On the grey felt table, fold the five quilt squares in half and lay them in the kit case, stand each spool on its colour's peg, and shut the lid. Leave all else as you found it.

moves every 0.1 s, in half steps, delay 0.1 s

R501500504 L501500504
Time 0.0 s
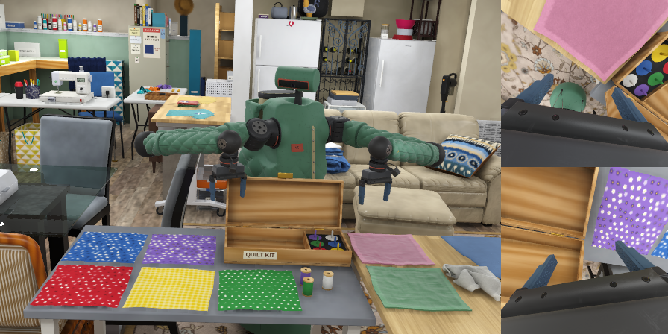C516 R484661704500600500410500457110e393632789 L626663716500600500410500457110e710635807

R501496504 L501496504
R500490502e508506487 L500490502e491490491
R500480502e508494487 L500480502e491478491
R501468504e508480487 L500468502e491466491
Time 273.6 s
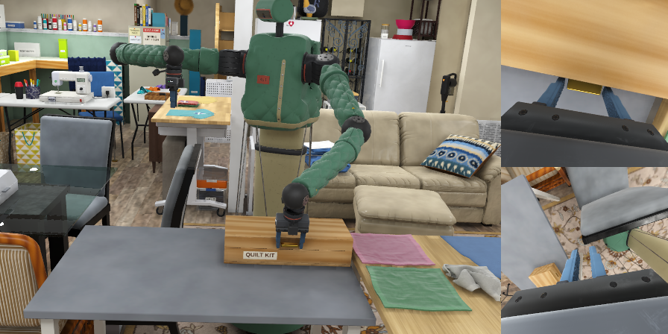C516 R419593799500600500509500600020e342546899 L541688660499596527600500502084e609599747

hold
hold
hold
R502500502500500500540 L500496502500500500525
R502500502500500500540 L500488500
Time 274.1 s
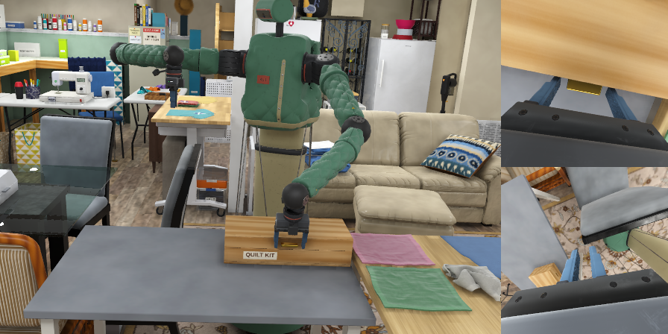C516 R419593799500600500509500600020e342546899 L541688660500596527600500502084e609599747

R504500501500500500540 L499470496
R505500503500500500540 L503456493
R505500503500500500540 L505446495
R502500502500500500535 L506446499
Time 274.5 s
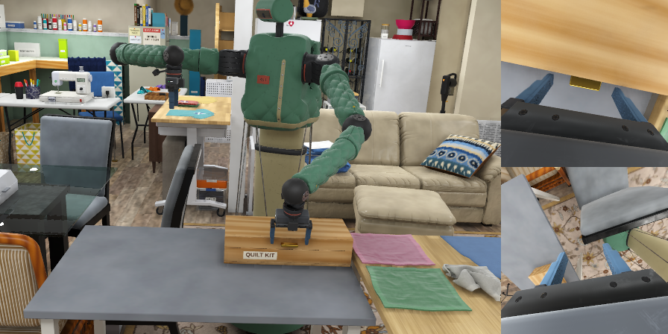C516 R419593799500600500509500600085e342546899 L541681658500596527600500502109e611595746

L512448510498502500500
L521450521
L532454538494500501500e559478505
L538456553492498501500e579478512
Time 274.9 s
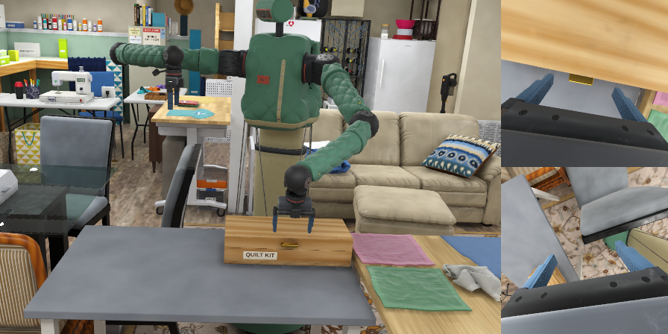C516 R419593799500600500508500600110e342546899 L543670661500597526600500501109e623591747

L544462564492500501500e586482519
L547462572492500501500
L547464572492500499500
L550462573492500499500
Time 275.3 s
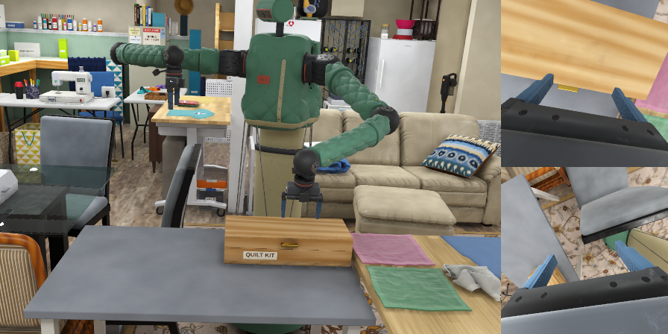C516 R419593799500600500509500600110e342546899 L552661674499598519600500502109e645587752

L547464572494500501500
L547464570494500501500
L549464571492500499500e568476532
L550462573492500499500e568470534
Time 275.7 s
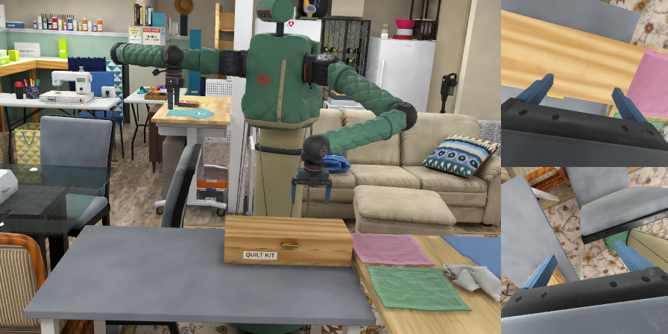C516 R419593799500600500509500600110e342546899 L561654688500599513600500502109e663583761

L547462572492500501500
L547462572492500501500
L549464571494500499500
L547464570494500499500
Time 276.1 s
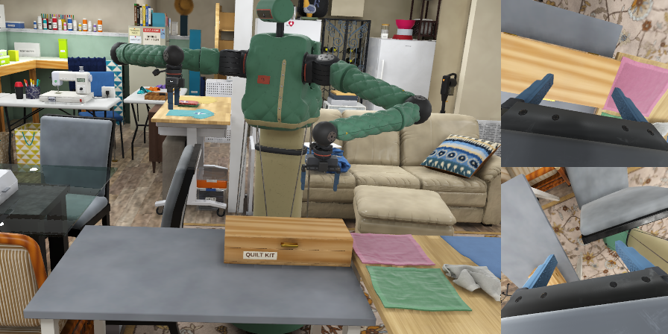C516 R419593799500600500508500600110e342546899 L571645703500600506600500502109e679577770

L545464568492500501500
L542466564492500501500
L534474549
L521484533498500498500
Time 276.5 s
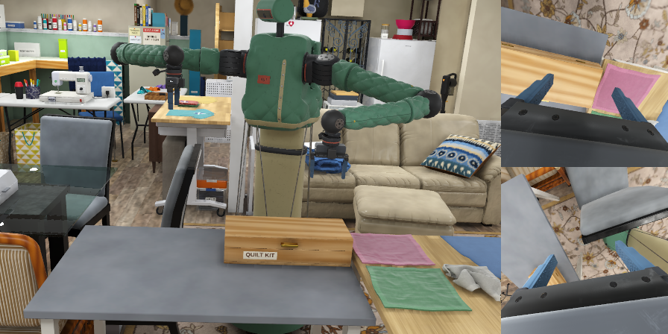C516 R419593799500600500509500600110e342546899 L580638716499600500600501502109e690573781

R500502502 L509494517
L503500506500500500500
hold
hold
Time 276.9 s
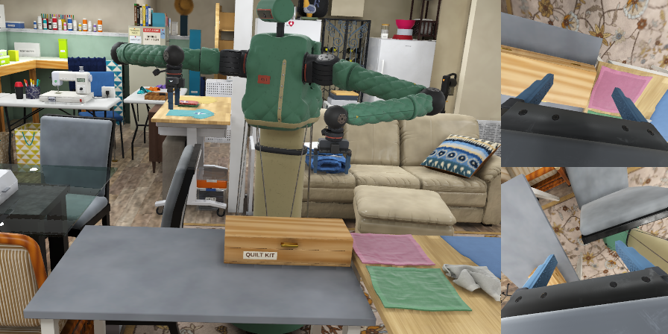C516 R419593799500600500508500600110e342546899 L582637719500600500600500502109e692572782

hold
hold
R503500504 L499498504
R503500504
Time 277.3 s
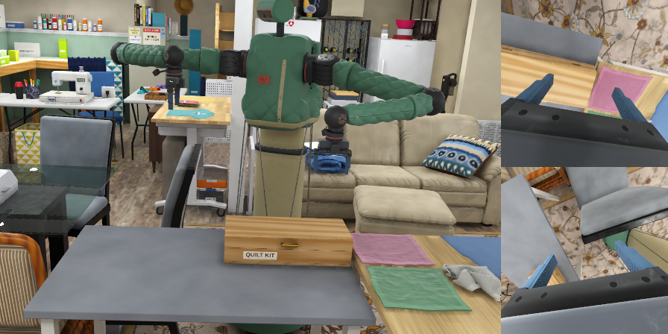C516 R419593799500600500508500600110e342546899 L582636719500600500600500502109e692572782

hold
hold
hold
hold
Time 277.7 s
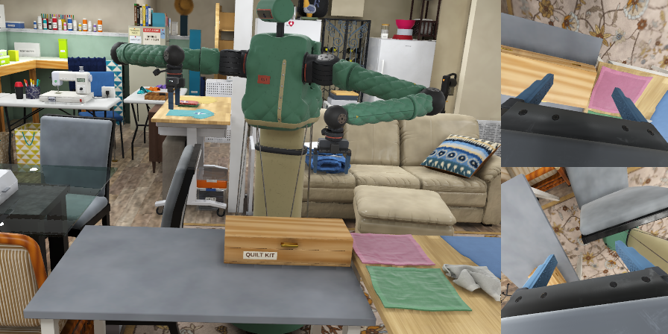C516 R420593799500600500508500600110e342546899 L582636719500600500600500502109e692572782

hold
hold
hold
hold
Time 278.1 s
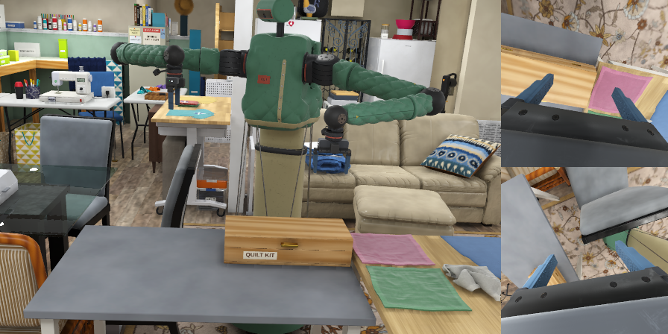C516 R420593799500600500508500600110e342546899 L582636719500600500600500502109e692572782

hold
hold
hold
hold
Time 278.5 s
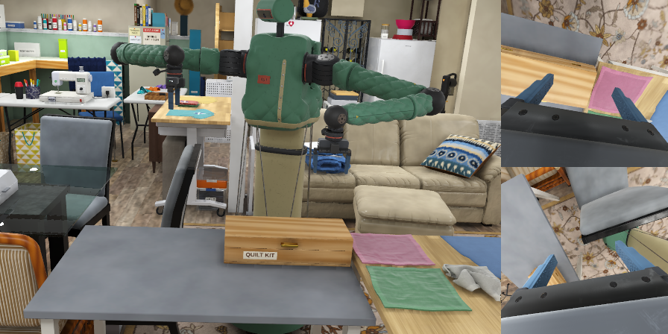C516 R420593799500600500508500600110e342546899 L582636719500600500600500502109e692572782

done
